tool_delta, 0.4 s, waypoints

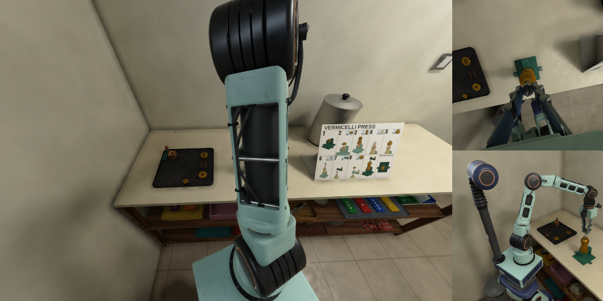R 176 428 527, 0 100 1, 100 0 8, 27. Base. Head -22 45. Camera 1498, 0 71 71, 100 0 0

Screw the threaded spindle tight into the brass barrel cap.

R500499500501499546488
